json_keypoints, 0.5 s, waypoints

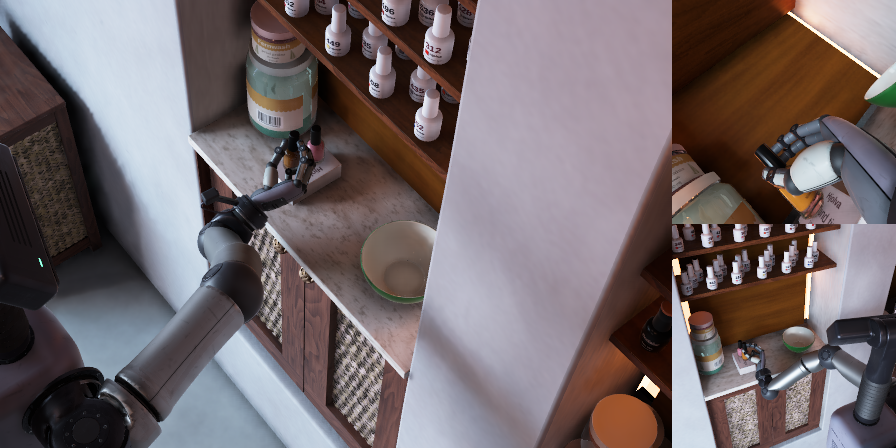R 621 139 120, 73 60 33, 57 -80 20, 13, tips 12 25 105, 20 52 105, 5 49 105, -8 36 47. Camera -75 -774 1587, 37 42 -83, 78 -63 3
{"arm": {"points": [533.8, 66.9, 79.8, 611.5, 152.2, 116.7, 630.3, 125.8, 123.2], "thumb": [12.4, 24.9, 104.5], "index": [19.8, 52.0, 104.6], "middle": [4.7, 49.2, 105.0], "ring": [-8.5, 36.4, 46.5]}}

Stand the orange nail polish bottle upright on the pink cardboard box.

{"arm": {"points": [529.8, 73.6, 64.5, 615.6, 147.8, 104.9, 625.9, 130.9, 109.0], "thumb": [15.1, 40.7, 100.0], "index": [18.7, 44.8, 102.0], "middle": [4.5, 41.4, 101.2], "ring": [-8.4, 36.5, 46.5]}}
